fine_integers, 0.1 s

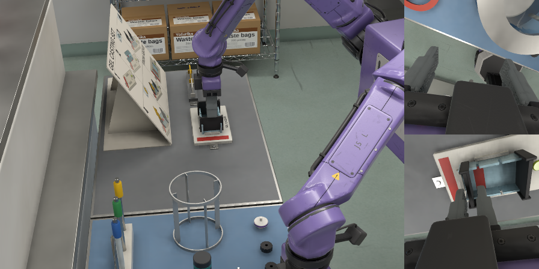R 404 -464 81, 0 0 -100, -24 -97 0, 18. L 522 387 225, 0 0 -100, 0 -100 0, 94. Base. Camera 851 1001 1046, -23 -79 -56, -95 30 -4
40382,-46387,8098,31147,-3768,49,1798,52157,38746,22531,-31415,-2,15,9400,0,0,0

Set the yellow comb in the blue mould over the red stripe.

39857,-50739,11687,30609,-6869,40,2998,52138,38746,22566,-31417,-1,4,9400,22,2,-2
